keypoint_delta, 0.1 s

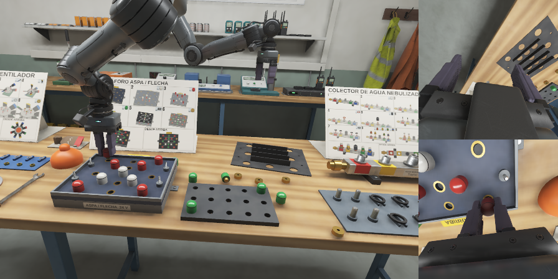R -318 327 667, 0 100 0, -100 0 4, 24. L 255 128 1056, 0 100 0, 31 0 -95, 94. Base. Camera 399, 2 38 93, 100 -4 0

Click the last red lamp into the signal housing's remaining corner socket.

R500510499477500501523500499 L500500500 B500500500
